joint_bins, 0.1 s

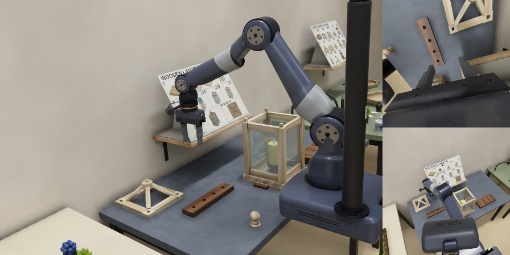R joints -10 41 73 0 66 100, 564 89 955, 0 -1 -100, 100 0 0, 62. Torso joints 494. Base. Camera -384 1112 1462, 65 -70 -31, -75 -65 -9

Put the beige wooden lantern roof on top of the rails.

122 142 107 128 135 134 143 128 128 128 128
